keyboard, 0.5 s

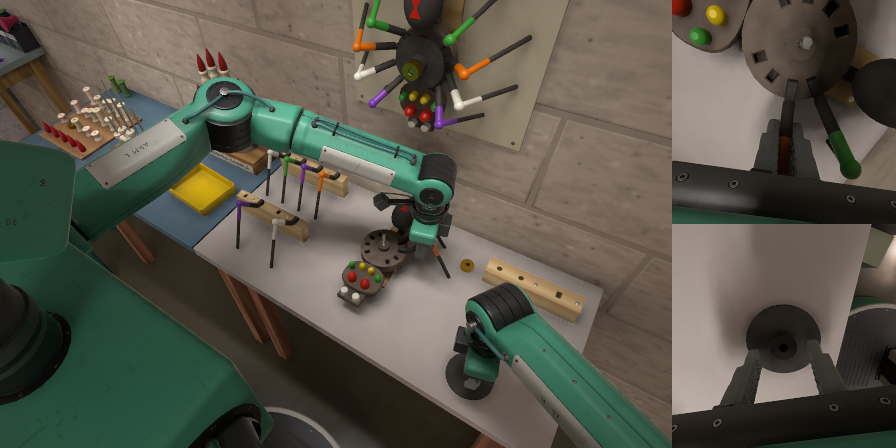R 186 757 281, 0 100 0, -34 0 -94, 48. L 122 719 522, -3 100 2, 33 -1 95, 11. Base. Camera 801, -6 76 64, 100 8 0

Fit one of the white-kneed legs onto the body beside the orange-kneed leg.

L> a1 r12 z15
